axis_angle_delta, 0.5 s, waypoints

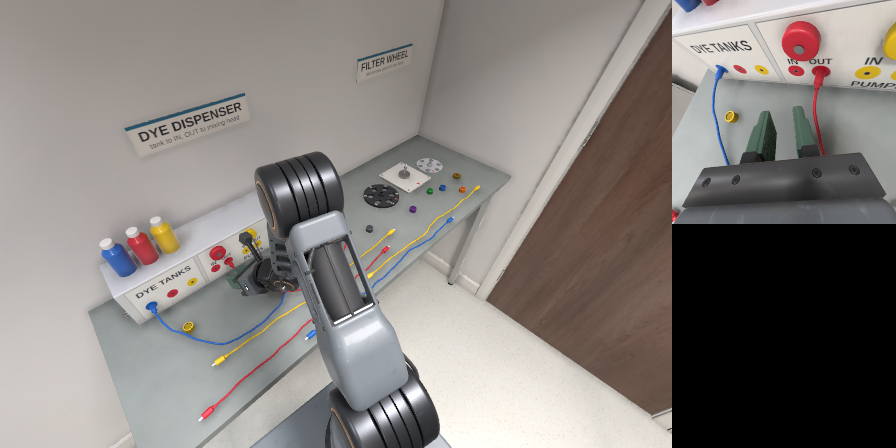R 545 38 84, 71 48 -51, 46 -87 -17, 24. Base. Camera 5 117 747, 57 -43 -70, -60 -80 0

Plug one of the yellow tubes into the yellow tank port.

position: -7.5 3.5 -0.5; rotation: -0.17 -0.12 0.98 34.2
base: 0.1 0.0 0.1
